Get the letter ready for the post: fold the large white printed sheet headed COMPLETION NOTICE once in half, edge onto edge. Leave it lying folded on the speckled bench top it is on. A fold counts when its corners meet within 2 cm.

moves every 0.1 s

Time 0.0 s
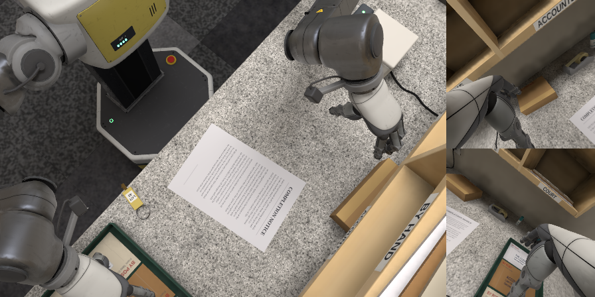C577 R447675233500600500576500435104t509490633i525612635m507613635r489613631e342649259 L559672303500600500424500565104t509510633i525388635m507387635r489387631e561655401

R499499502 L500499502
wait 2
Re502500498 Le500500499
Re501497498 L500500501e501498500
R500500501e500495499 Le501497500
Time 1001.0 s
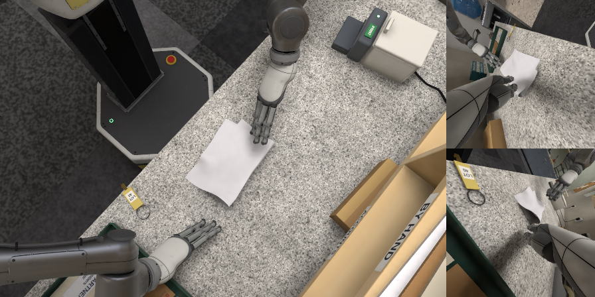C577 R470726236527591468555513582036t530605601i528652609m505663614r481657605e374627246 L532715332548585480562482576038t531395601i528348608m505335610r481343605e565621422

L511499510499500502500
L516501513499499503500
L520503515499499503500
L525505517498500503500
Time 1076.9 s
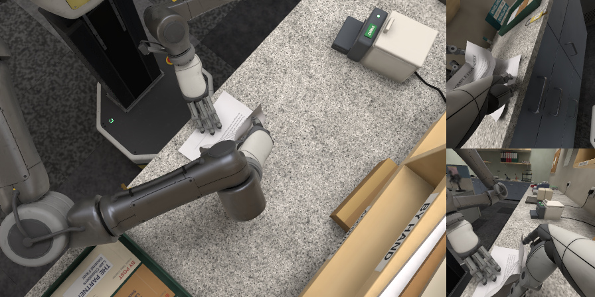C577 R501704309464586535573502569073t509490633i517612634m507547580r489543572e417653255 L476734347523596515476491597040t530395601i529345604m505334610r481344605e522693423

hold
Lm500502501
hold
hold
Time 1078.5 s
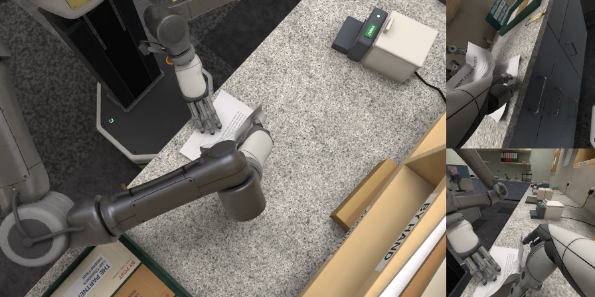C577 R501704309464586535573502569073t509490633i517612634m507547580r489543572e417653255 L476735347523596515476491597039t530395601i529345604m504335610r481344605e522693423

R493505507503500503500
R490509511504500505500
R489511511504500505500 Lm501501502
R490511510504500504500
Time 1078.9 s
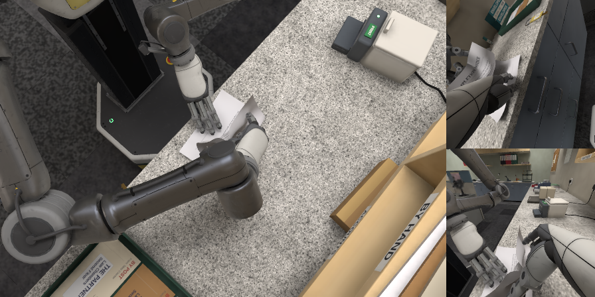C577 R497707312459582539572503569073t509490633i517612634m507547580r489543572e416656257 L476735347523596515476490596039t530395601i529345604m504335610r481344605e522693423

R490512509
R491512509
R492513508
R494511506 Li500499500
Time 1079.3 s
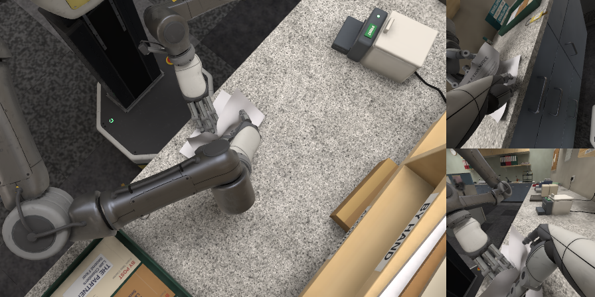C577 R494713316458581541572503569073t509490633i517612634m507547580r489543572e414659258 L476734347523596515476491596039t530395601i529346604m505335610r481344605e522693423

R496506504 Lm502501502
hold
Li500501501
Lm501501501
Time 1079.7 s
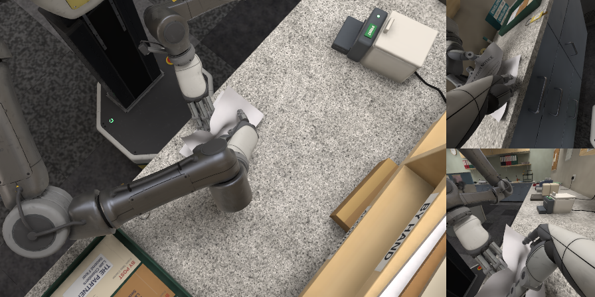C577 R493715316458581541572503569073t509490633i517612634m507547580r489543572e413660258 L476734347523596515475491596040t530395601i529345605m505334610r481344605e522693423

Lm501502501
Lm501501500
Lm501502502
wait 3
Lm500502502
hold
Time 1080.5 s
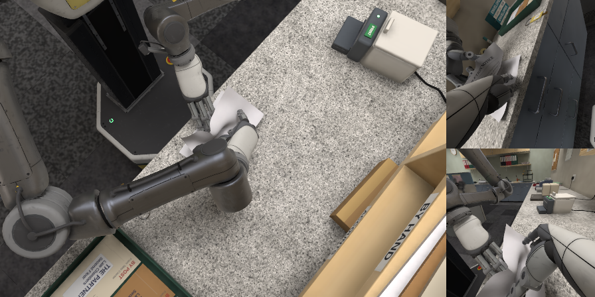C577 R493715316458581541572503569073t509490633i517612634m507547580r489543572e413660258 L476734347523596515476491596040t530395601i529345604m505334610r481344605e522693423

hold
hold
hold
hold
hold
hold
Li500501500
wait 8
Lm500501503
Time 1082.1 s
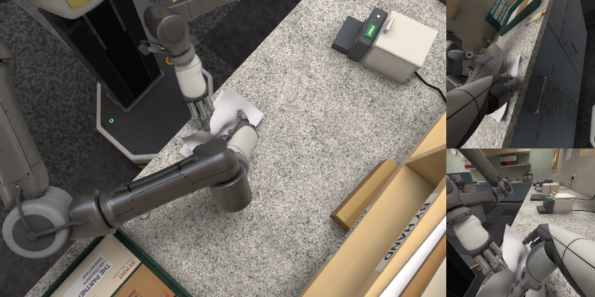C577 R493715316458581541572503569073t509490633i517612634m507547580r489543572e413660258 L476735347523596515476490597039t530395601i529346604m505334610r481344605e522693423

hold
hold
hold
Lm500502502
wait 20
Lm501503502
hold
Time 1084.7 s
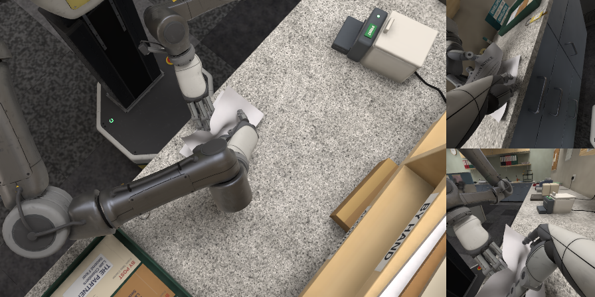C577 R493715316458581541572503569073t509490633i517612634m507547580r489543572e413660258 L476734347523596515476491597039t530395601i529346604m505334610r481344605e522693423

hold
hold
Li500500501
Lm501502503
Li500499500
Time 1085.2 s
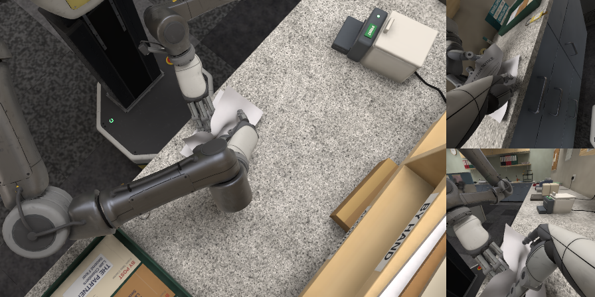C577 R493715316458581541572503569073t509490633i517612634m507547580r489543572e413660258 L476734347523596515476491597039t530395601i529345605m505335610r481344605e522693423

Lm501501502
hold
hold
R505502498500495500500 Li500501500
R510505496500491500500
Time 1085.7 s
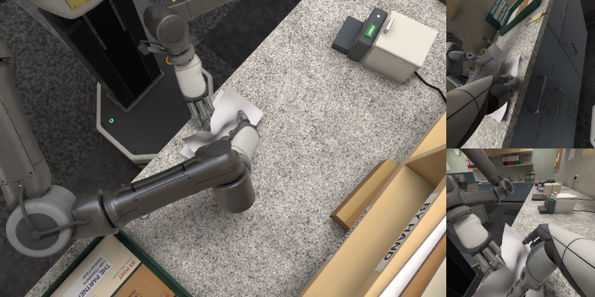C577 R494715315456581539569502572073t509490633i517612634m507547580r489543572e415660259 L476734347523596515475491596039t530395601i529345605m505335610r481344605e522693423

R512507496500489501500
R511508496499489500500
R509508496498493499500
R508508496497497497500
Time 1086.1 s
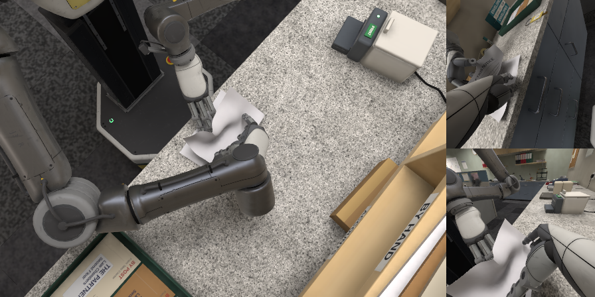C577 R498719313452581533560503580073t509490633i517612634m507547580r489543572e425660262 L476734347523596515476491597039t530395601i529345604m505335610r481344605e522693423

R506509496497500496500
R504509497497500496500
R501509499497500495500
R499508501497500494500
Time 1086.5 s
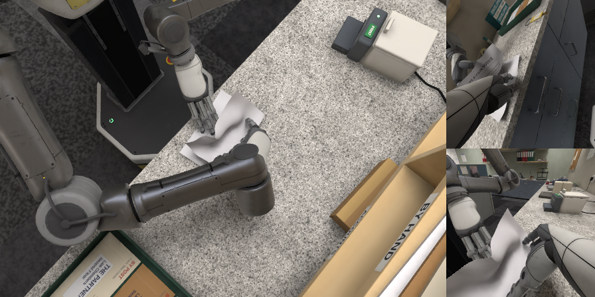C577 R500723312456585530560503580073t509490633i517612634m507547580r489543572e425662263 L476734347523596515476491596039t530395601i529345604m505334610r481344605e522693423

R497507502496500494500
R496507503496500495500
R493508505496500495500
R493507505497500495500e489502497
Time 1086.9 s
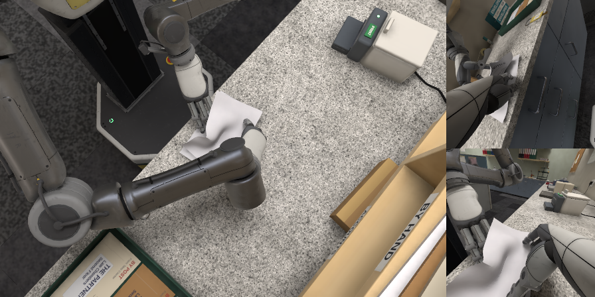C577 R499727313464590524560502580073t509490633i517612634m507547580r489543572e421663263 L476734347523596515476491597039t530395601i529345604m505334610r481344605e522693423

R495503504498500496500 Lm500501502
hold
hold
R499500501 Lm501500499
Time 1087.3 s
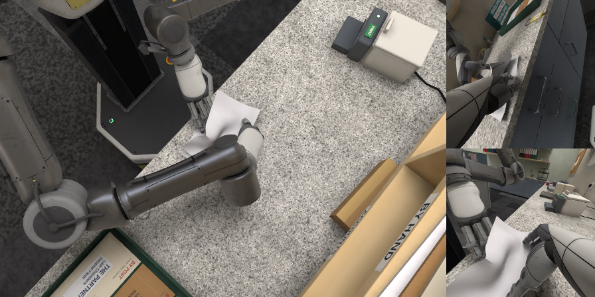C577 R498728313466591523560502580073t509490633i517612634m507547580r489543572e419663262 L476734347523596515476491597040t530395601i529345604m504334610r481344605e522693423

hold
Lm501499498
Lm501499498
Lm501499498
hold
Lm501499497
Lm501499496
Lm501498495
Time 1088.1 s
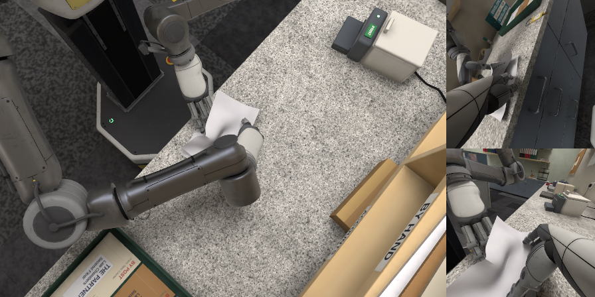C577 R498728313466591524560502580073t509490633i517612634m507547580r489543572e419664262 L476735347523596515476491597040t530395601i529345604m505334610r481344605e522693423

Lm501497494
Lm500500499
Li500500501m499501503
hold
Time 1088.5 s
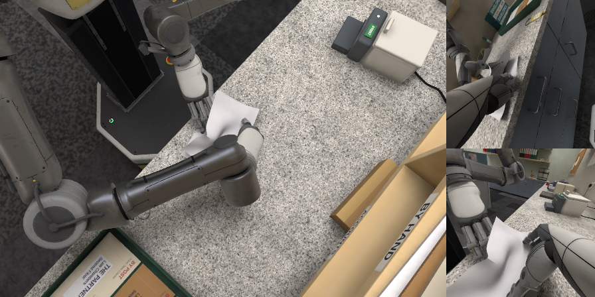C577 R498728313466591524560502580073t509490633i517612634m507547580r489543572e419663262 L476735347523596516476490596040t530395601i529345604m505333607r481344605e522693423

Lm500502503
hold
Li501501501m500501501
Li501501501
hold
Lm500501501
Li501501502
